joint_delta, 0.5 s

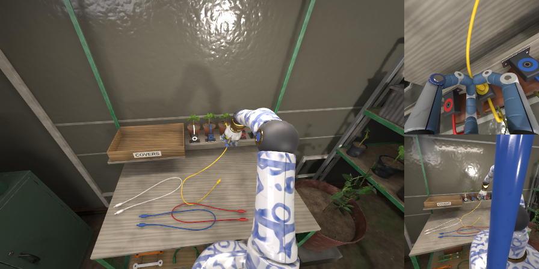R joints 18 41 13 78 -3 38 -35, 702 -86 198, 41 4 -91, 81 45 38, 0, tips 0 -5 133, 9 5 132, -6 2 133. Torso joints 578. Base. Camera 27 142 794, 78 -8 -62, -10 -99 0

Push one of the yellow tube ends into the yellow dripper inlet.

R499501500497500505501504t500487499i506504497m492507497 B499500500
